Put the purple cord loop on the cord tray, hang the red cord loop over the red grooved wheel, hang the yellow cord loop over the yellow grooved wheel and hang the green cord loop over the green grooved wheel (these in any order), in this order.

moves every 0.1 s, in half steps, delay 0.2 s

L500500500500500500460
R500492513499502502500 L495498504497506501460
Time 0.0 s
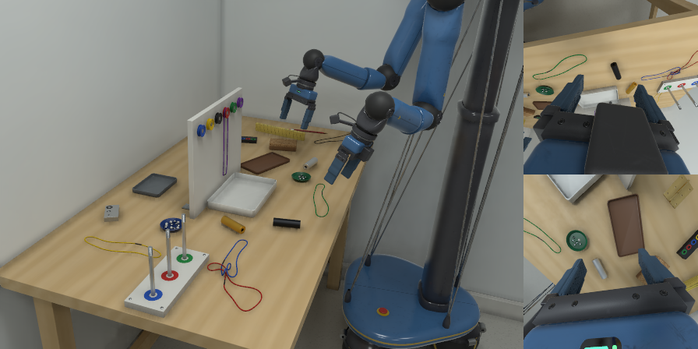C525 R536646673475596489431491572094e623608707 L560646561463593505443481420094e633614616

R502482535497508505500 L488496510491512500460
R505472556497512510500 L481494515487520500500
R506462573500516513500 L477492519482526500460
R504456581501520516500 L473490522480530499460
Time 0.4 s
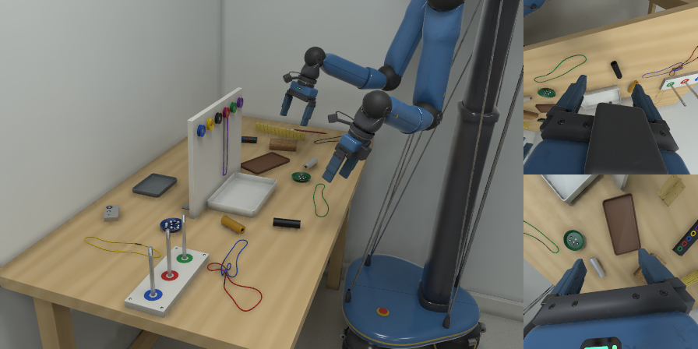C525 R536643678472595488434490575094e625609709 L558645562463593503437478425078e633614616

R503456582501520516500 L472492524479530498466
R503462573501516512500 L471492521479530498500
R503470560500512504500 L472492519479530498500
R501482537498508499500 L471492521479530498500
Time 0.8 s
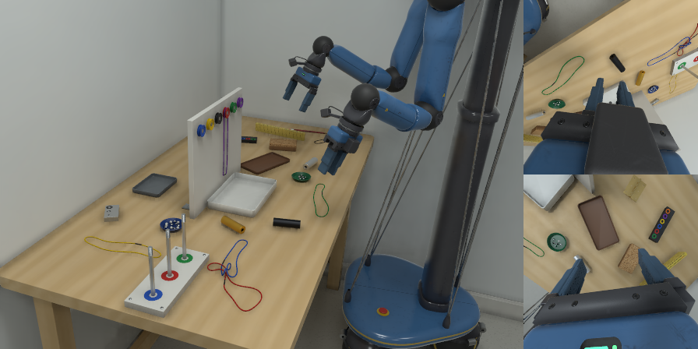C525 R537634696460591493447483583094e632611714 L553643567464593496422468445022e634614615

R500494513 L471492521479530496500
L471492521481530497500
L472492524483530498500
L472492524483532498500
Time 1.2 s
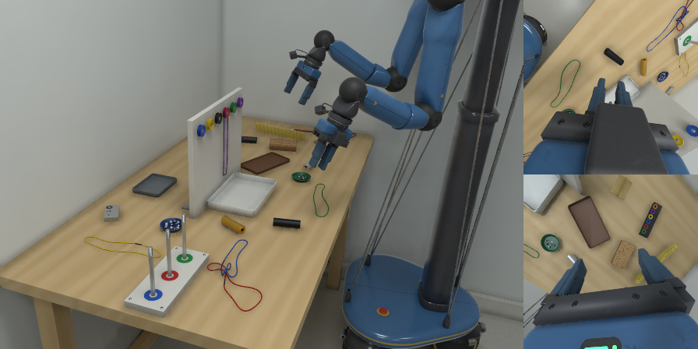C525 R537631703459591494451484586094e633612716 L546642572465593489412463471022e633614614

L470492523483532498500
L470490523487532498500
L470490523491534500500
L470492523492536503500
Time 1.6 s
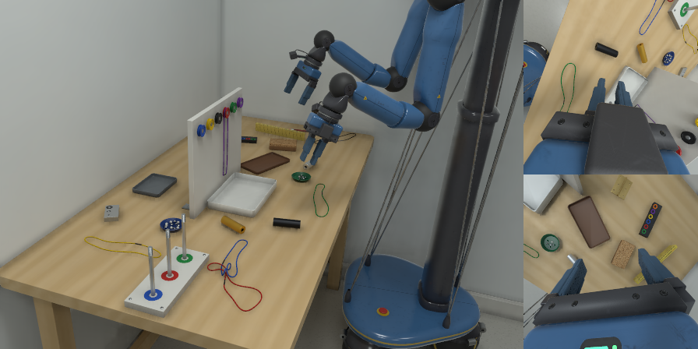C525 R537631703459591494451484586094e633612716 L539640577464592486407463498022e631614613

L469492525494536504500
L469490525495536506500
L470490523494536508500
L470492523494536508500
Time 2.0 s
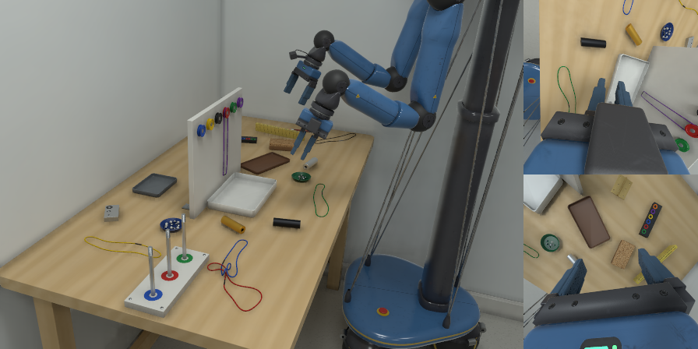C525 R537631703459591494451484586094e633612716 L533638582459591491411462525022e627614612

L469492525494534508500
L469490525493534510500
L470490523493534510500
L470492523492534512500
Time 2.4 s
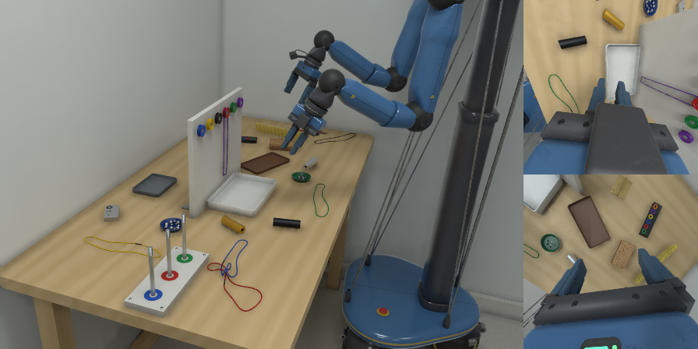C525 R537631703459591494451484586094e633612716 L526636588452588498424459550022e625614611

L470492523491534513500
L470490523491532513500
L470490523491532513500
L470492523488532514500
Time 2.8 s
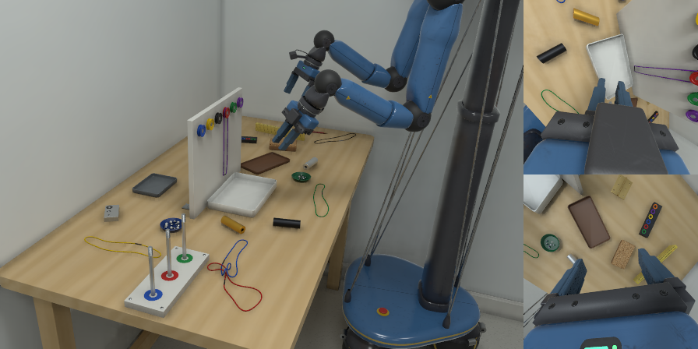C525 R537631703459591494451484586094e633612716 L520635592446584505441457568022e623614611

L470492523488530514500
L470492523488530514500
L470490523486530515500
L470490523485530517500
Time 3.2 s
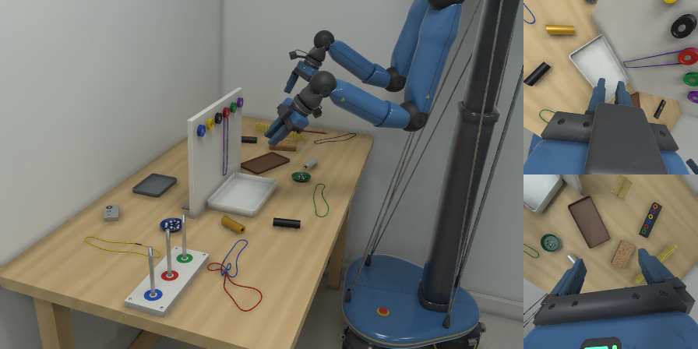C525 R537631703459591494451484586094e633612716 L512633598439578513467460585022e621613610

L469490525485530517500
L470492523483528516500
L472492524483526516500
L469490525481526515500
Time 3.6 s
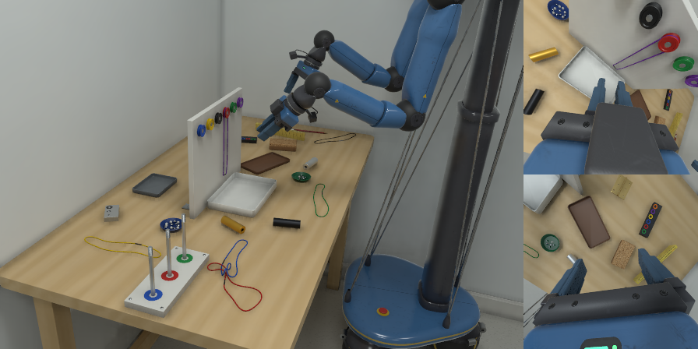C525 R537631703459591494451484586094e633612716 L505631603433572519492468594022e619613610

L469490525481528515500
L470490523479526514500
L470492523479526514500
L474492520480522512500
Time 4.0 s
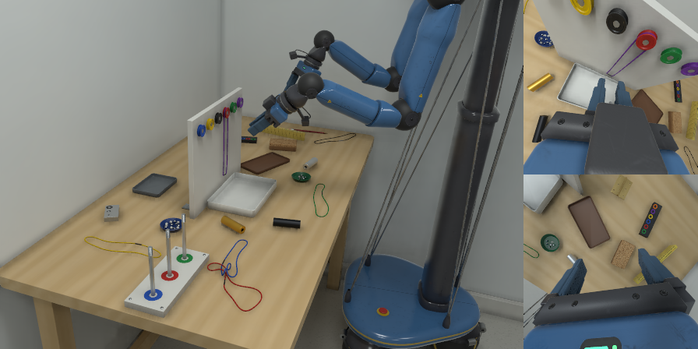C525 R537631703459591494451484586094e633612716 L499629608430567523515483597022e615613610

L480494517484516510500
L487496511490512506500
L493496505495506504500
L497498501496502503500
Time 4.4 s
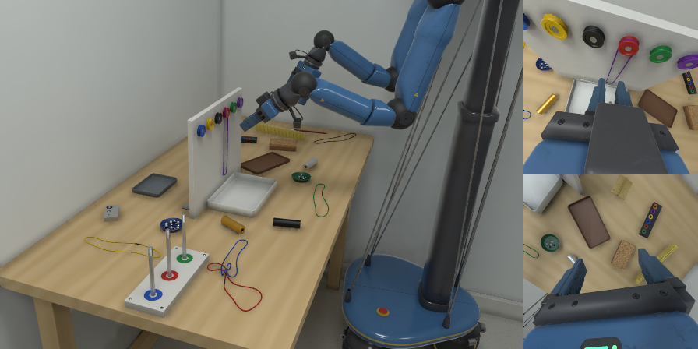C525 R537631703459591494451484586094e633612716 L493628613428565525531498595022e612612610

hold
hold
L478510507
L459522515
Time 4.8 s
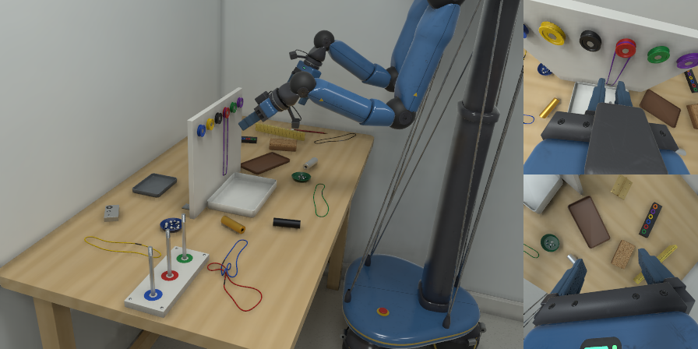C525 R537631703459591494451484586094e633612716 L492627613427564525533501595022e611612610

L453524517
L456520516503500499500
L462512512
L472508510
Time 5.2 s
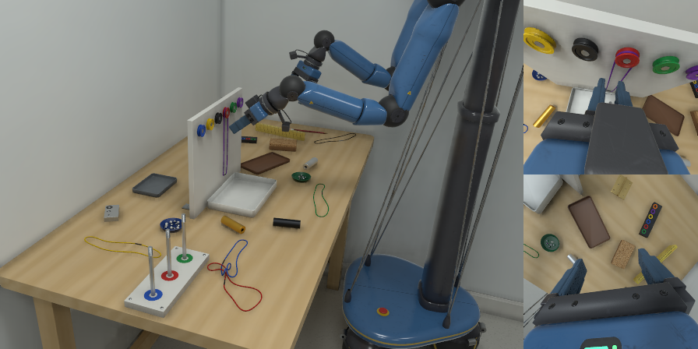C525 R537631703459591494451484586094e633612716 L485631616427564525533501595022e606610610

L480504508
L487500504
L494498504
hold
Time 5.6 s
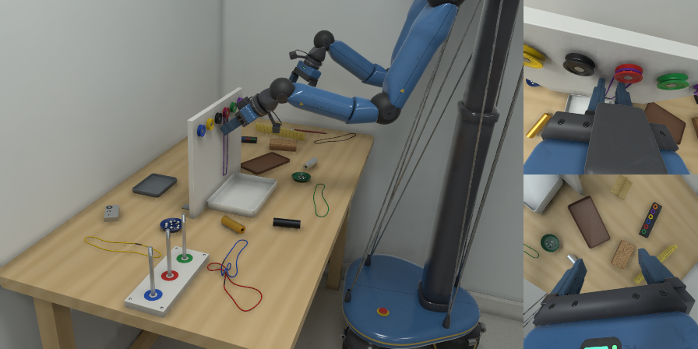C525 R537631703459591494451484586094e633612716 L478634618428564525533499595022e600608610

hold
L497500501500500500478
R499500502
hold
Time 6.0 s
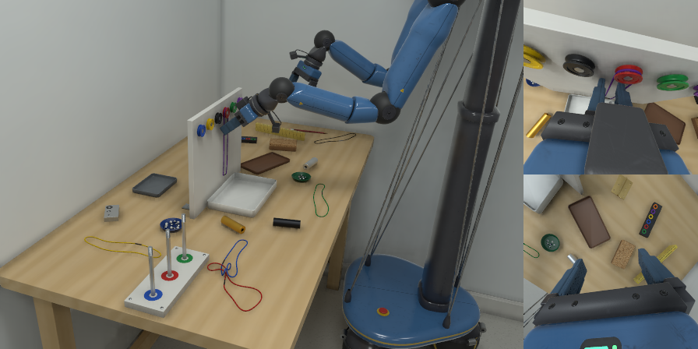C525 R538631702459591494451484586094e633612716 L478634618428564525532499595022e599608610

L495500502
hold
hold
hold
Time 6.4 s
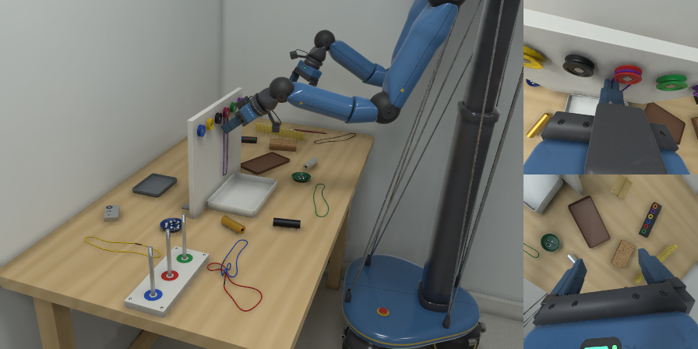C525 R538630703459591494451484586094e633612716 L478633618428564525532499595001e599608610

hold
L511494497
L524486492
L539478489
L546466490
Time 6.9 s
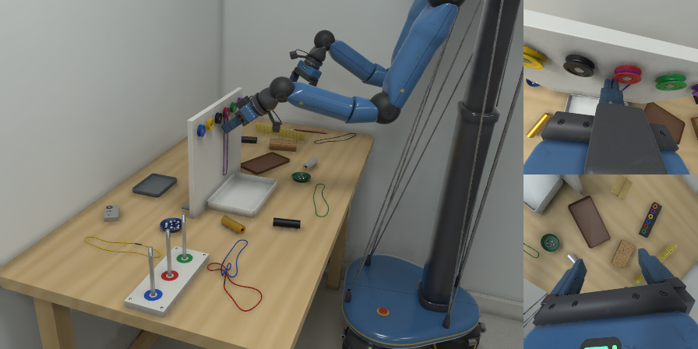C525 R537631703459591494451484586094e633612716 L479633618428564525533499595001e600609610

L545454496
L539446502
L538444508
L539446516
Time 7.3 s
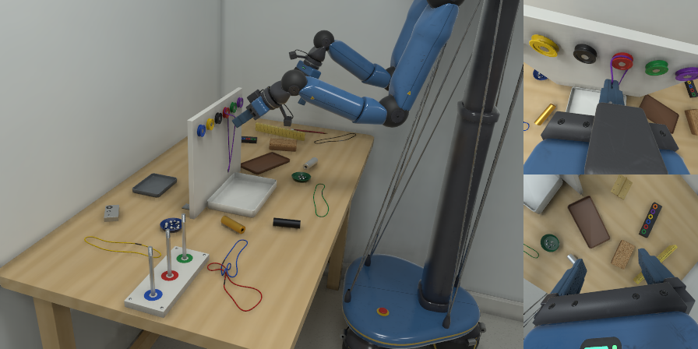C525 R537631703459591494451484586094e633612716 L488626616428564525532499595001e606611610

L544458525
L544480529499500497500
L526526515496500494500
L502568501497502489500
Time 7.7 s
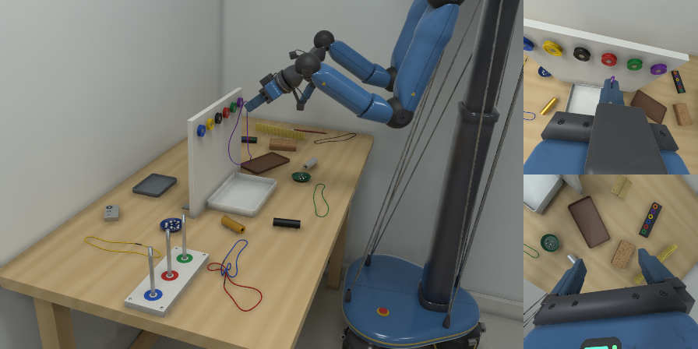C525 R537631703459591494451484586094e633612716 L497614619428564525532499595001e611612611

L491592486496502487500
L489594478495500484500
L490592472494500481500
L490586468492500480500
